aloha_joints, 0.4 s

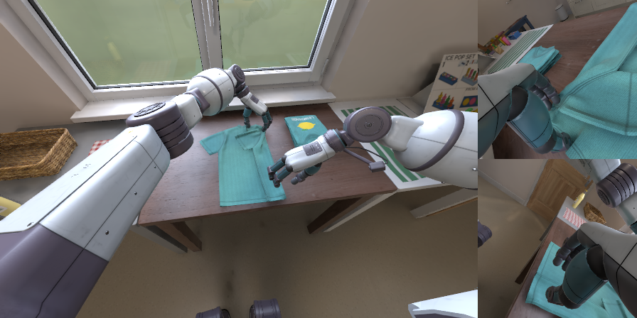R joints 72 78 -54 132 111 -52 -52, 466 -200 113, 1 18 -98, 1 98 18, 43, tips 21 26 153, 30 90 155, 6 90 155. L joints 106 -6 -78 28 112 -81 -92, 844 -188 23, -2 -7 -100, 48 87 -7, 61, tips 22 -17 153, 29 -99 155, 6 -97 155. Torso joints 380. Base. Head -8 52. Camera 227 -10 563, 61 -9 -79, -14 -99 0
[1.847, -0.099, -1.353, 0.490, 1.957, -1.415, -1.603, 0.51, 0.022, -0.017, 0.153, 0.029, -0.099, 0.155, 0.006, -0.097, 0.155, 1.263, 1.367, -0.935, 2.303, 1.931, -0.913, -0.907, 0.36, 0.021, 0.026, 0.153, 0.030, 0.090, 0.155, 0.006, 0.090, 0.155, 0.380, 0.000, 0.000, 0.000, -0.140, 0.906]

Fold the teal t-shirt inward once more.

[1.845, -0.106, -1.350, 0.478, 1.957, -1.416, -1.610, 0.59, 0.022, -0.010, 0.153, 0.030, -0.100, 0.155, 0.006, -0.100, 0.155, 1.263, 1.366, -0.935, 2.302, 1.932, -0.913, -0.907, 0.36, 0.021, 0.026, 0.153, 0.030, 0.090, 0.155, 0.006, 0.090, 0.155, 0.380, 0.000, 0.000, 0.000, -0.141, 0.906]
